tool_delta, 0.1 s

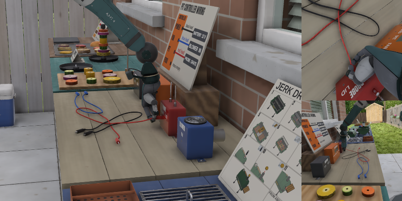R 24 483 1491, 34 75 -57, -19 64 74, 0, tips 19 39 104, 19 54 107, 7 44 66. Base. Camera 514, 0 26 96, 100 -1 0

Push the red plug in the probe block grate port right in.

R494498500500500500500t501517490i504482488m500500498 B500500500
